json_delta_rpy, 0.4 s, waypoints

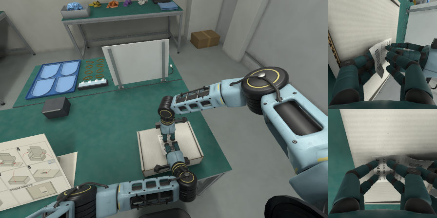R 473 -90 109, 1 0 -100, -100 -5 -1, 16, tips 19 -16 131, 19 17 131, -19 16 131, -19 -17 131. L 397 -92 120, 83 4 -55, 55 3 84, 23, tips 18 16 131, 19 -23 131, -19 -17 131, -19 17 131. Base. Head -10 50. Camera 127 -15 740, 63 -11 -77, -17 -98 0

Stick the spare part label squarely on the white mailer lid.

{"right": {"position": {"x": -0.9, "y": -0.4, "z": -5.1}, "rotation": {"roll": 0.0, "pitch": 0.5, "yaw": -0.4}, "grip": 0.20, "thumb": {"thumb_x": 0.0, "thumb_y": -4.5, "thumb_z": 1.2}, "index": {"index_x": 0.0, "index_y": 0.7, "index_z": -0.2}, "middle": {"middle_x": 0.0, "middle_y": 0.2, "middle_z": -0.2}, "ring": {"ring_x": 0.0, "ring_y": -1.7, "ring_z": 1.1}}, "left": {"position": {"x": -8.2, "y": -0.2, "z": 4.7}, "rotation": {"roll": 0.1, "pitch": -0.5, "yaw": 0.1}, "grip": 0.24, "thumb": {"thumb_x": 0.0, "thumb_y": 0.5, "thumb_z": 0.0}, "index": {"index_x": 0.0, "index_y": -1.7, "index_z": 0.8}, "middle": {"middle_x": 0.0, "middle_y": 0.6, "middle_z": -0.1}, "ring": {"ring_x": 0.0, "ring_y": -0.4, "ring_z": 0.1}}, "base": {"forward": -0.1, "left": -0.2, "turn_left": 0.0}}
